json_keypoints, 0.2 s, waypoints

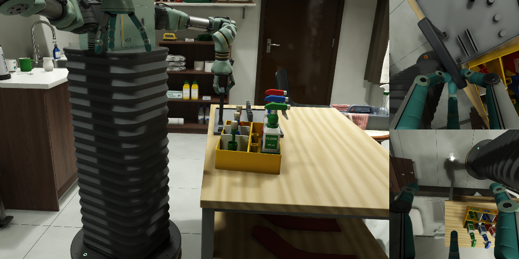R 339 -344 438, 0 0 -100, 0 100 0, 142, tips 0 -82 147, 71 41 147, -71 41 147. L 355 287 198, -5 11 -99, 89 45 0, 14, tips 0 21 146, 8 -9 143, -8 -9 142. Base. Camera 1038 -1097 525, -48 82 -31, 86 51 1
{"right": {"points": [339.0, -343.8, 557.9, 338.9, -424.9, 437.9, 338.9, -262.8, 437.9], "thumb": [0.0, -81.8, 146.7], "index": [70.7, 40.8, 146.7], "middle": [-70.7, 40.8, 146.7]}, "left": {"points": [360.5, 274.4, 316.7, 370.0, 294.7, 197.6, 339.3, 279.3, 197.4], "thumb": [0.0, 21.4, 146.1], "index": [8.3, -8.7, 142.6], "middle": [-8.3, -8.6, 142.3]}, "base": [0.0, 0.0, 0.000]}

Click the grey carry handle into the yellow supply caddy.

{"right": {"points": [339.0, -344.3, 557.8, 338.9, -425.2, 437.7, 338.9, -263.1, 437.9]}, "left": {"points": [386.6, 252.2, 374.5, 388.9, 269.8, 255.4, 370.9, 261.1, 255.5], "thumb": [0.0, -0.5, 135.5], "index": [-5.7, 3.3, 131.6], "middle": [5.7, 3.3, 131.3]}}
